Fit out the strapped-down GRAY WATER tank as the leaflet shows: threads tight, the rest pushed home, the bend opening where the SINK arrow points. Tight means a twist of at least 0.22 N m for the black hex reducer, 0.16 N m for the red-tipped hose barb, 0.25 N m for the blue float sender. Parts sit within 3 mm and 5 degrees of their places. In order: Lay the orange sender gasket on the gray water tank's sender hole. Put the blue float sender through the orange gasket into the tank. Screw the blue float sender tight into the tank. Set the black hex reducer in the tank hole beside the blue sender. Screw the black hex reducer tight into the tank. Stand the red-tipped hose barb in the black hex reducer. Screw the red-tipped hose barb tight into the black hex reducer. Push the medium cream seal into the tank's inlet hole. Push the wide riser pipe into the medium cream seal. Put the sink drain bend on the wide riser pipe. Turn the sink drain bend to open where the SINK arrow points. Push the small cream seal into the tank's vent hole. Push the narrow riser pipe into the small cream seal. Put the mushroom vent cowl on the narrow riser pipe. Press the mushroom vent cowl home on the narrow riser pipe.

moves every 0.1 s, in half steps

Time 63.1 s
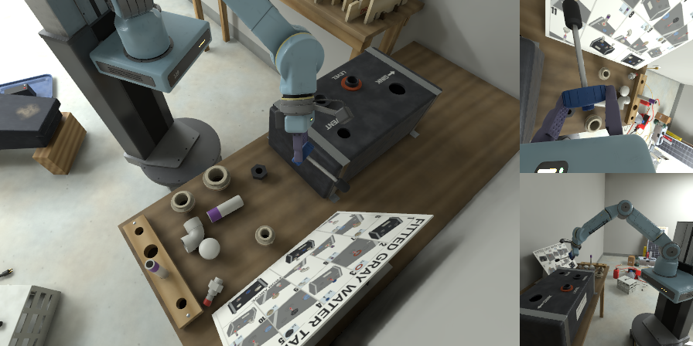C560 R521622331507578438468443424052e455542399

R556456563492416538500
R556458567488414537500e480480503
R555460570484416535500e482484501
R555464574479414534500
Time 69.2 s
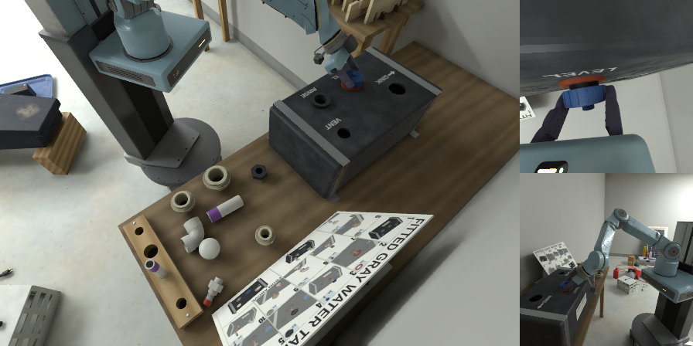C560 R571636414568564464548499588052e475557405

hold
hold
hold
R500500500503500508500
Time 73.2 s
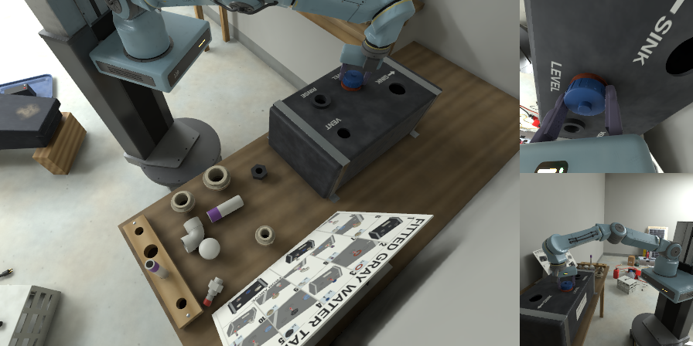C560 R573637408501600501596500472053e492577416

R488498476498602502500
R484498478498602502500
R480498481498602502500
R477498486500602500500
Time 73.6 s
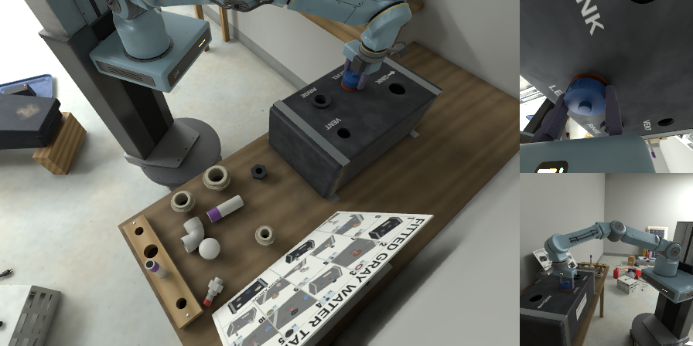C560 R570637404500600500549500413053e490574413

R476498490500602500500
R475498496500602502500
R476498500500600502500
R477498506500600500500
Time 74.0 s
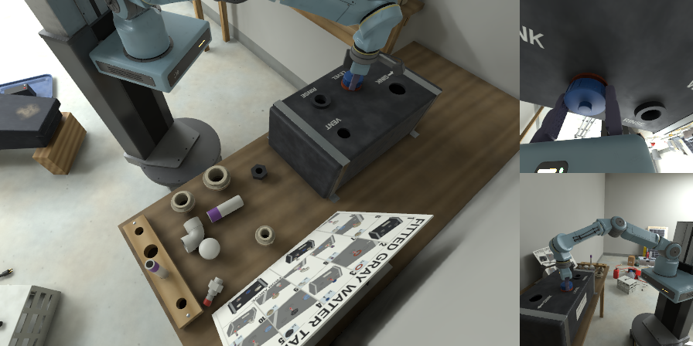C560 R565637403500600500467500405053e486568410

R479498510500596500500e485476493
R482498513500598500500e485478494
R485498517500598500500e490478500
R489498520500598500500e493480505
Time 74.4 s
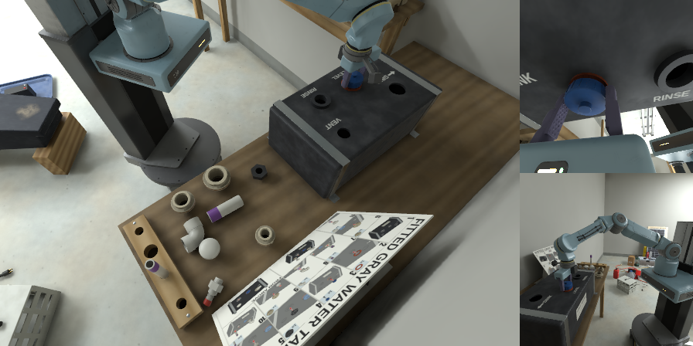C560 R561638406500600500412500452053e483563410

R492498522500596500500e495484505
R498498523500596500500e499488508
R502498524500596500500e504492511
R506498523500596500500e506496513
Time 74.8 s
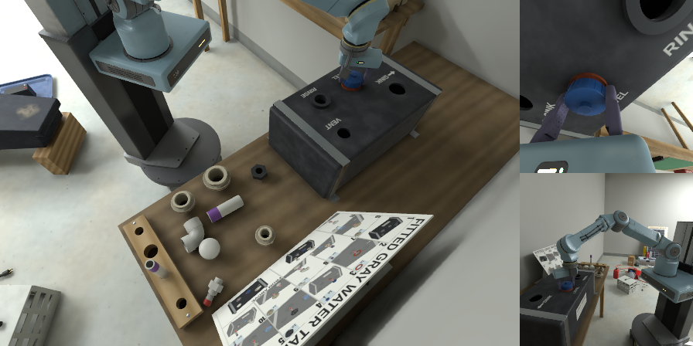C560 R560638411500600500403500522053e482561411

R510498523500594500500e508500513
R512498520500586500500e510504510
R513498514500568500500e510506508
R510498508500544500500e507506507
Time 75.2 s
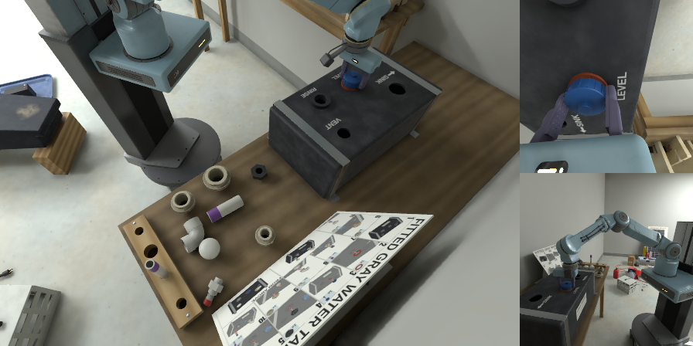C560 R561638414500600500431500572053e484561413

R507498505500518500500
hold
hold
R504498501500498500512
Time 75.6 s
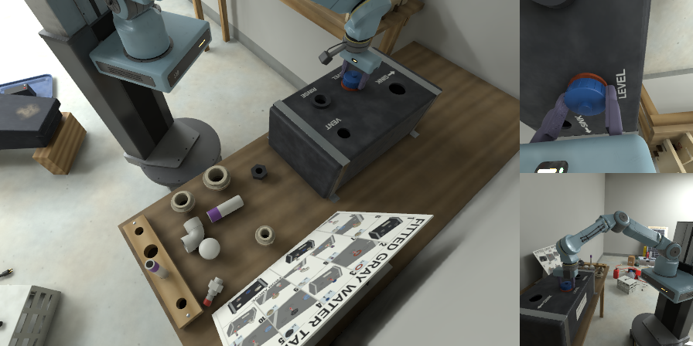C560 R562638414500600500434500575053e484561414

hold
hold
hold
R496498499500486500500
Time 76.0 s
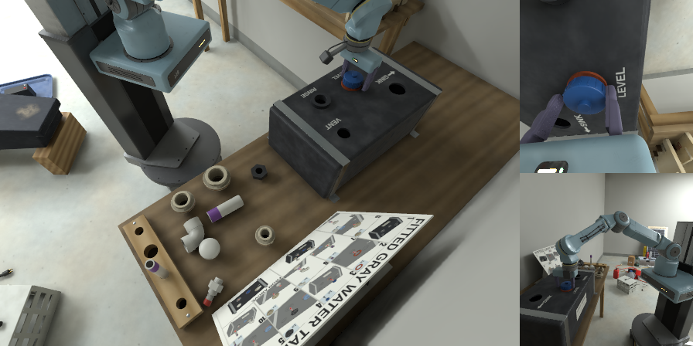C560 R562638415500600500433500574065e484561414

R487498496500462500500
R482500489500432500500
R486500480500408500500
R489500471500394500500e482526454
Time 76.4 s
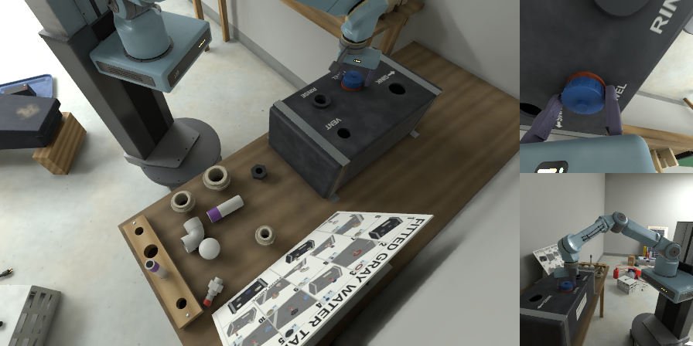C560 R559637412500600500404500528065e481562409

R495502470500392500500e484536454
R501502469500390500500
R507502472500394500500
R514500473500394500500
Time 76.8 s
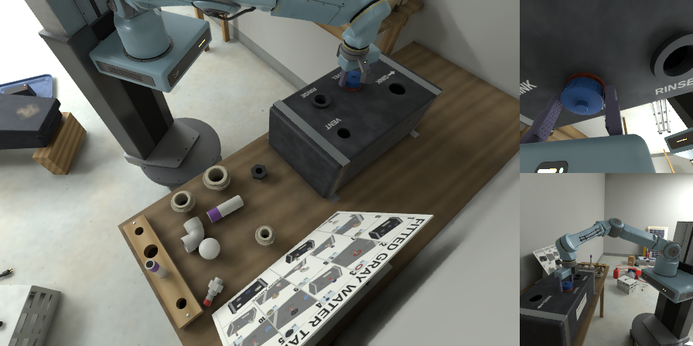C560 R560637406500600500414500448065e479570401

R516500475500398502500e510550488
R519502480500398502500
R524502486500400500500
R527500491500400500500
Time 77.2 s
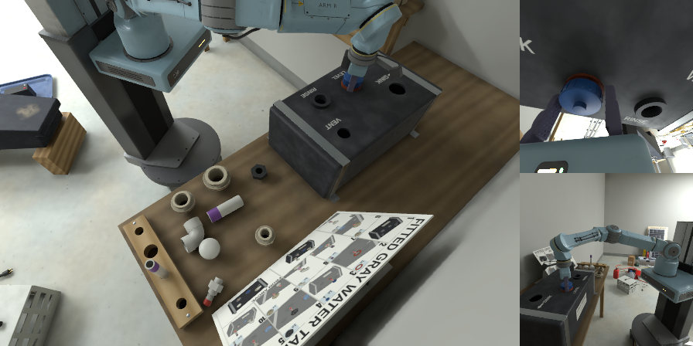C560 R565637402500600500475500403065e482580400

R526502498500404500500
R527502501500404500500e528540522
R525500506500402500500
R524502512500400502500
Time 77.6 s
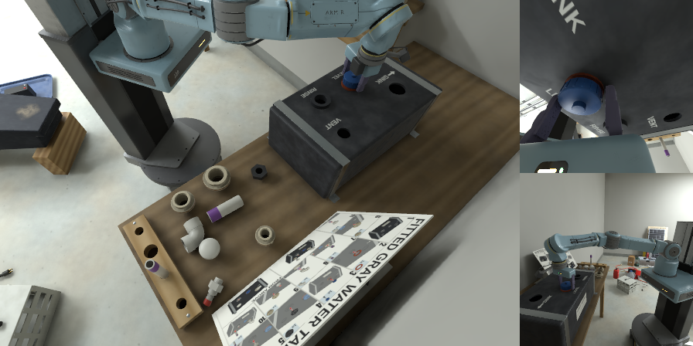C560 R570637402500600500547500412065e487588404

R521500517500402500500
R520500521500402500500
R516502522500398500500
R513502526500394500500
